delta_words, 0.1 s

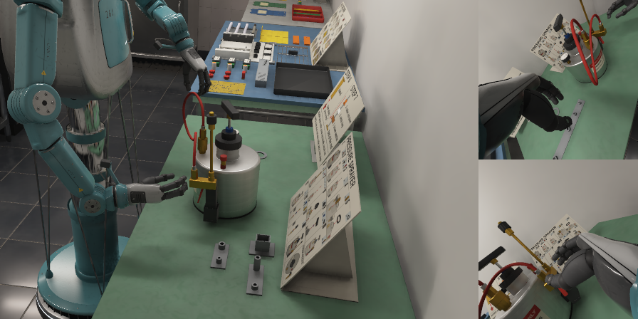R -126 698 1147, 66 0 75, 75 -10 -65, 33, tips 15 23 124, 24 71 126, 6 71 126. L -113 610 1599, 0 100 0, -81 0 58, 39, tips 15 -20 124, 23 -74 126, 6 -74 125. Base. Camera 868, 3 48 88, 100 -6 0

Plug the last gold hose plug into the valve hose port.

R left 17 near 19 tipaway 0 open 1t500500500i500500500m500500500 L right 0 open 1t500500500i500500500 B500500500
